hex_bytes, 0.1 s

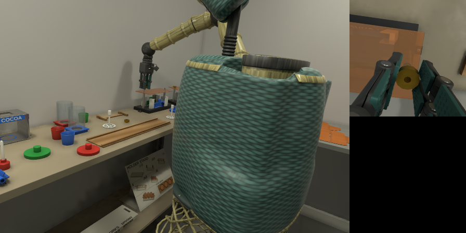R -171 231 1520, -3 100 3, -67 0 -74, 27. Base. Camera 404, 3 26 96, 99 -10 0

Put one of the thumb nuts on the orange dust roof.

7F6801829800800800FDD800800800
